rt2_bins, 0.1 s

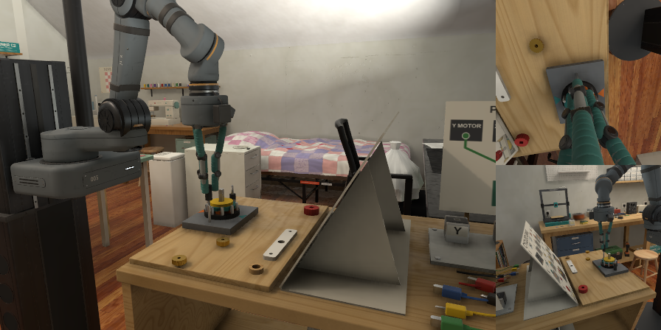R 478 -9 116, 0 0 -100, -82 -57 0, 15. Base. Camera 891 -716 330, -40 90 -20, 92 40 -2

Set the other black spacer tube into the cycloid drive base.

0 128 128 124 128 128 128 233 128 128 128
